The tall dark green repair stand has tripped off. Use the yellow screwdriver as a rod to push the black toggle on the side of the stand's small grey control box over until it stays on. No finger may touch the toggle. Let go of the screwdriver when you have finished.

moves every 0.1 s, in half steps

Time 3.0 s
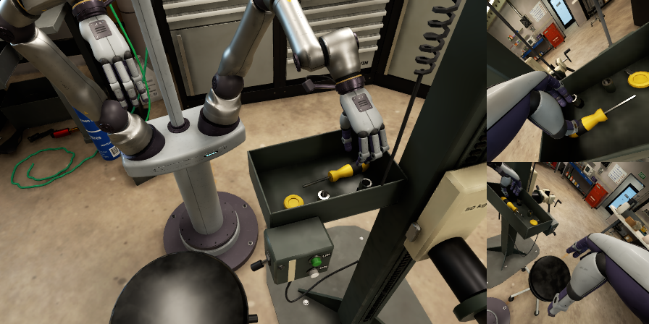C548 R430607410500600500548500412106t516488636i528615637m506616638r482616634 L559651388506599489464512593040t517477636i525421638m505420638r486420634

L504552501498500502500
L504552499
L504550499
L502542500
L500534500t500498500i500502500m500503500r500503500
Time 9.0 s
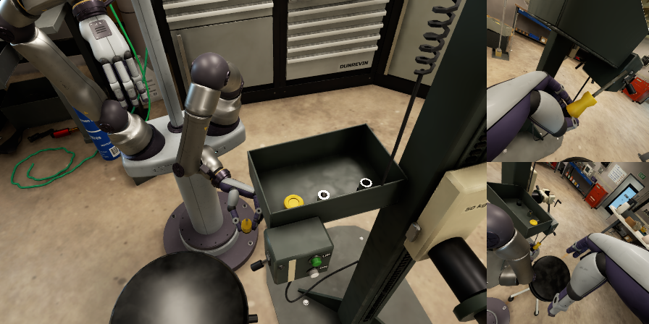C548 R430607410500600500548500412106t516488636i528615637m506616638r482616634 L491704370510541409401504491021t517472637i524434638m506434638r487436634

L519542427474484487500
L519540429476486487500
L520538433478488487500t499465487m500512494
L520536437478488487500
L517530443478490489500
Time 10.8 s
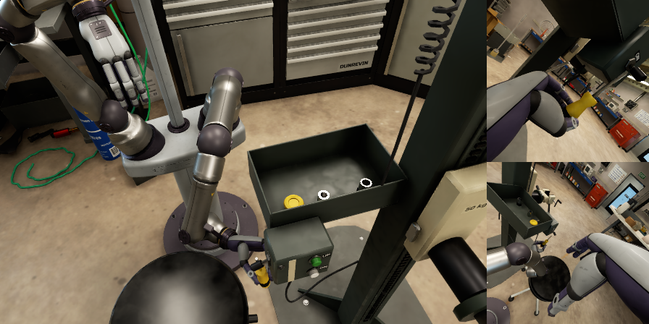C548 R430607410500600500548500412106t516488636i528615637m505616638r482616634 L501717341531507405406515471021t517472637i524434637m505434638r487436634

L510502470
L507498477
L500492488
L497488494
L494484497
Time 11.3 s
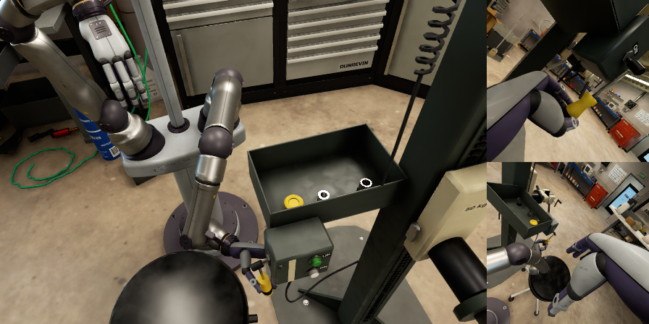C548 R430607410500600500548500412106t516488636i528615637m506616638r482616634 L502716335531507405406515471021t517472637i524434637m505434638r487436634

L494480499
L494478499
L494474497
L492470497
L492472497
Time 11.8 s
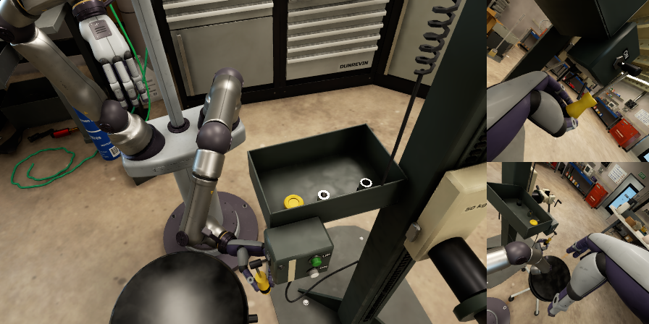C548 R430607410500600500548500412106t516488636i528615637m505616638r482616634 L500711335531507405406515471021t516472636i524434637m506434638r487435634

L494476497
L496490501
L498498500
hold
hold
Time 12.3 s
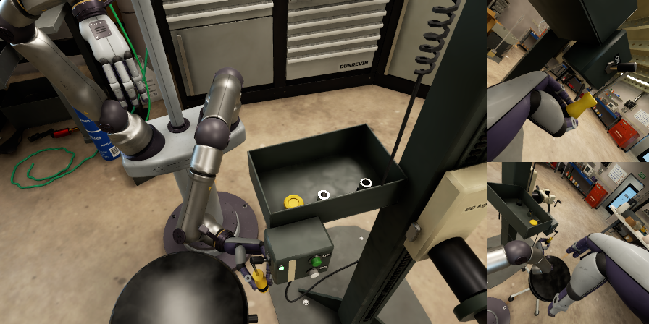C548 R430607410500600500548500412106t516488636i528615637m506616638r482616634 L499708335531507405406515471021t516472636i524434637m506434638r487435634

hold
L496506502t502466487i498520492m500513493
L491510505
L482500514502502500500
L473484526506506499500
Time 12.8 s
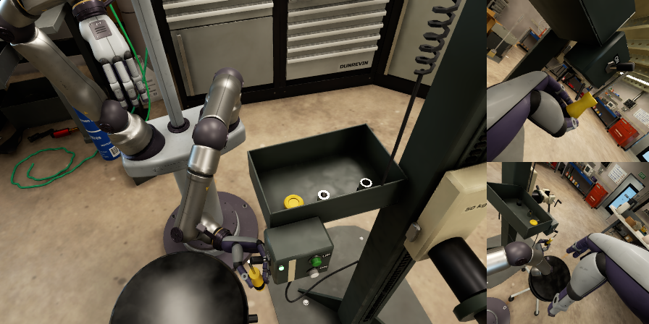C548 R430607410500600500548500412106t516488636i528615637m505616638r482616634 L496708337529508405405516472021t516472636i524434638m505435637r487435634

L466466537508510501500
L462454545510514501500
L458442552512518498500
L457436558514520498500
L456428562514522498500
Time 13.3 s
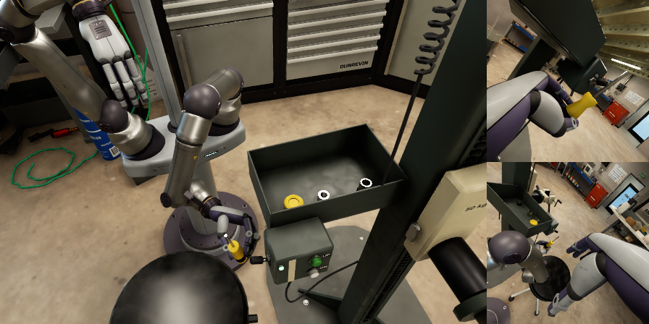C548 R430607410500600500548500412106t516488636i528615637m505616638r482616634 L485694351514518403402518489021t516472636i524434638m505435637r487435634

L458428564514524498500
L460424566516526498500
L464422565516528498500
L468422567514530496500
L472422566513532494500
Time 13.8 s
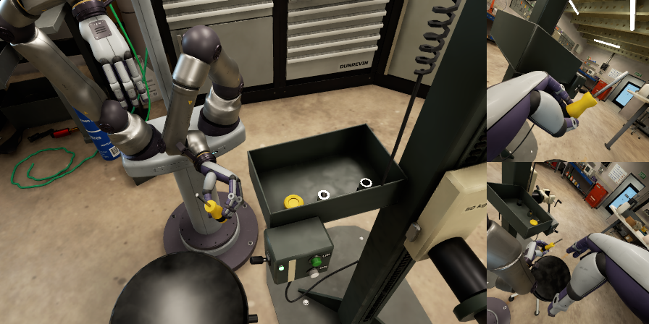C548 R430607410500600500548500412106t516488636i528615637m505616638r482616634 L474674369490531406404521518021t516472636i524434638m506435637r487436634

L479420567511532494500
L485420569509534495500
L493422568509534493500
L500424564507534493500
L512428559507534491500
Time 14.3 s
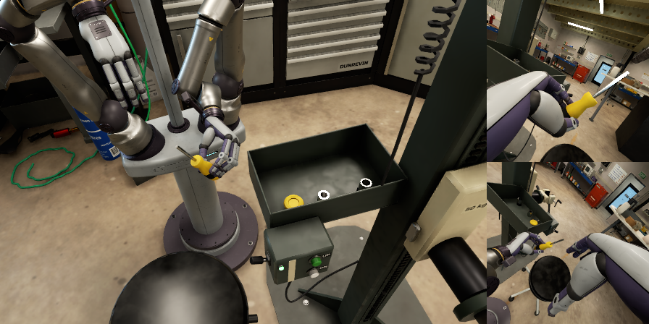C548 R430607410500600500548500412106t516488636i528615637m505616638r482616634 L470654388463541416416523548021t516472636i524434638m505435637r487436634

L523432553505534491500
L536440544505532491500
L547448536505530489500
L560452526506528487500
L569456519508524485500
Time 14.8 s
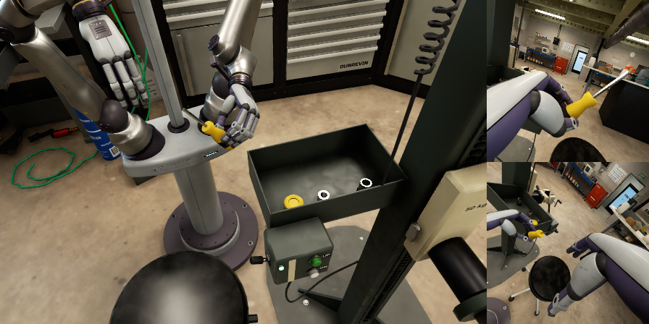C548 R430607410500600500548500412106t516488636i528615637m505616638r482616634 L482639399446550432436528571021t516472636i524434637m505435637r487436634

L576462510512520482500
L581468502516518482500
L586474493519516479500
L591480486521512477500
L592490478521508475500
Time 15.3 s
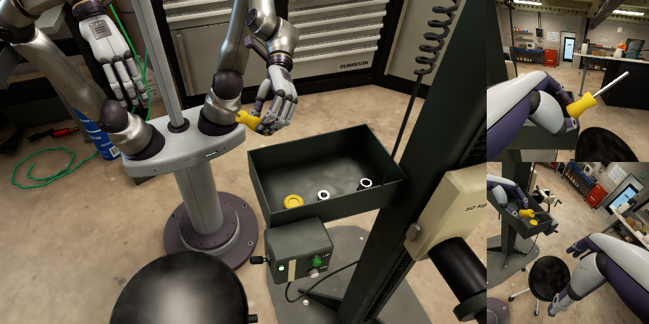C548 R430607410500600500548500412106t516488636i528615637m506616638r482616634 L504632399449570450453527584021t516472636i524434638m505435637r487436634

L593494474523504473500
L593500472522502471500
L593504470522500469500
L588512466522498469500
L582520467522496469500
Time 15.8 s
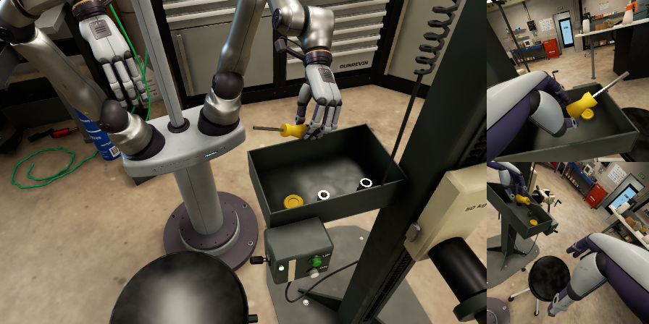C548 R430607410500600500548500412106t516488636i528615637m506616638r482616634 L531634391471590468461519590021t516472636i524434638m506435637r487436634

L578530468520496471500
L577538470518496471500
L569550475516496472500
L564558480515496474500t502465487m500512494
L555568487513498476500
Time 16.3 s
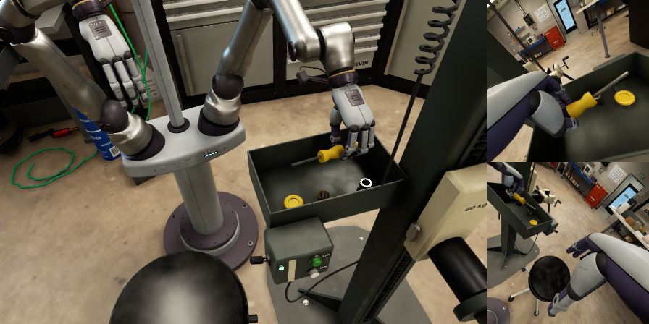C548 R430607410500600500548500412106t516488636i528615637m506616638r482616634 L552647386496599483461514591021t517472636i524434638m505435637r487436634

L546572496510500481500
L533572508506502485500
L524566517505502489500
L510552515
L501536506
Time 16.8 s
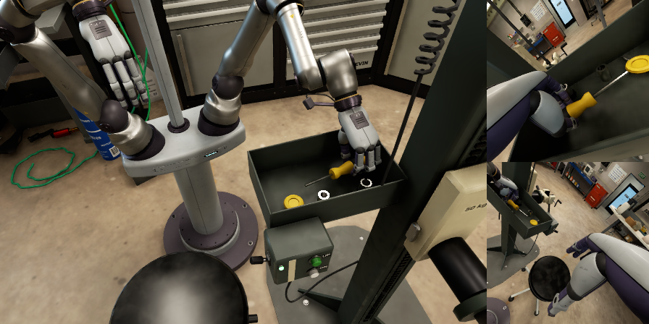C548 R430607410500600500548500412106t516488636i528615637m506616638r482616634 L559664389506599489464513592021t517472636i524434638m505435637r487436634

L498524500
L500516498t501473492i499515494m500509496r500504499
L500508500t500491498i500505498m500503498r500501500
Lt500501500i500499500m500499500r500499500
Lt500501500i500499500m500499500r500499500
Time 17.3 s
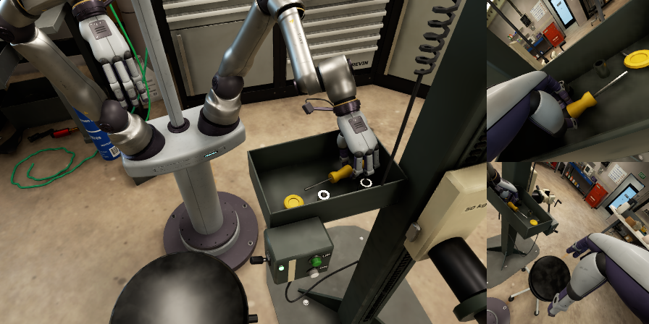C548 R430607410500600500548500412106t516488636i528615637m506616638r482616634 L560667388506599488464513592024t517474637i524432638m505433638r487435634

Lt500502500i500499500m500499500r500498500
Lt500503500i500498500m500498500r500497500
Lt500506500i501493500m500493500r499492500
Lt499508500i501488499m500488499r499491499
Li501491500m500491500r499490499
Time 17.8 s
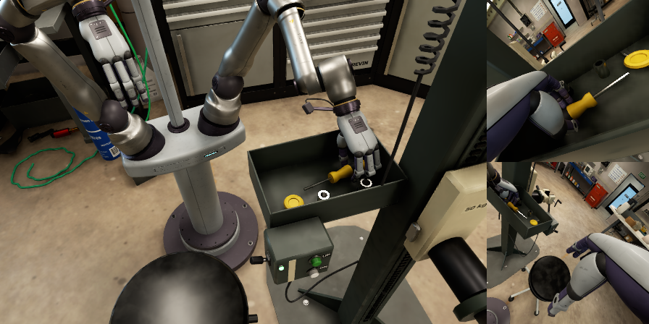C548 R430607410500600500548500412106t516488636i528615637m505616638r482616634 L559667388506599488464513592038t517477636i525423638m505423637r486426634

Lt499506501i500496500r499493500
L500502500t499505501
hold
hold
hold
L500496500t500503501
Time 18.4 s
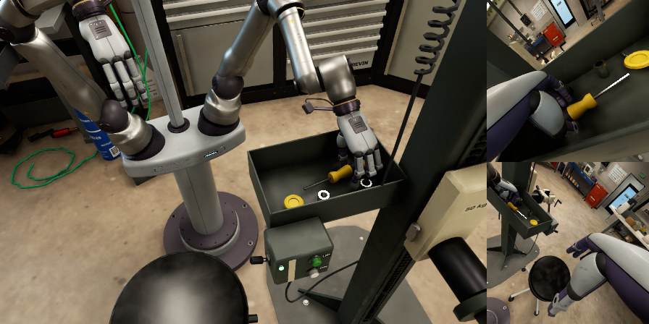C548 R430607410500600500548500412106t516488636i528615637m505616638r482616634 L559667388505599489463513592042t516480637i525421638m506421638r486420634

L502486500
L502472500t500500501
L498460500t500496499
L493446493t500494499
L489434489502500500500t500499499i500496500m500496500r500496500
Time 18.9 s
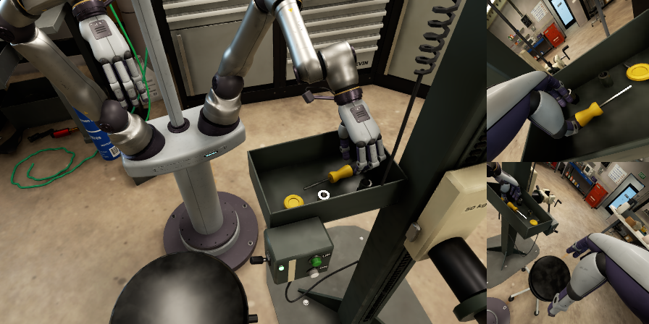C548 R430607410500600500548500412106t516488636i528615637m505616638r482616634 L559656388505599488464513592040t516478637i525421638m505421638r486420634

L482428498t500507500i501491500m500491500r499491500
L479428513502498500500t500513500i501486500m500486500r499486500
L479432527t500512500i501488500m500488500r499488500
L479442539500500500500
L478450545
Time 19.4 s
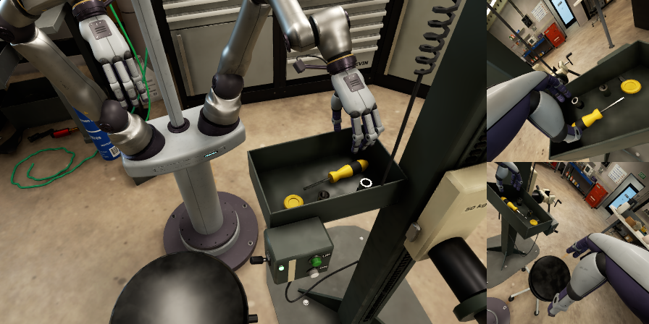C548 R430607410500600500548500412106t516488636i528615637m506616638r482616634 L553638394506599489463512592069t516491637i526406638m506406638r484405634

L478458547
L481468543498502500500
L486478534
L492488519
hold
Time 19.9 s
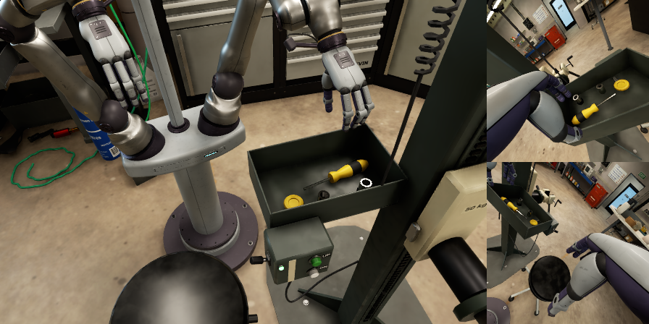C548 R430607410500600500548500412106t516488636i528615637m506616638r482616634 L549632403506599488464513592069t516491637i526406638m506405638r484405634

hold
hold
hold
hold
hold
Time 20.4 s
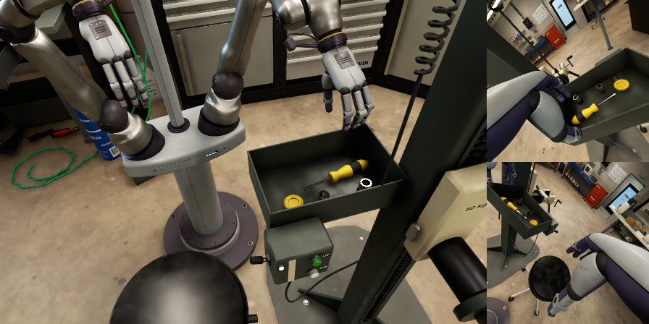C548 R430607410500600500548500412106t516488636i528615637m506616638r482616634 L549632403506599488464513592069t516491637i526406638m506405638r484405634

hold
hold
hold
hold
hold
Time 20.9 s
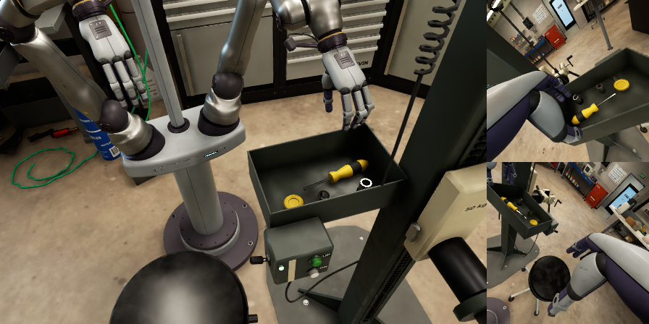C548 R430607410500600500548500412106t516488636i528615637m506616638r482616634 L549632403506599488464513592069t516491637i526406638m506405638r484405634

done
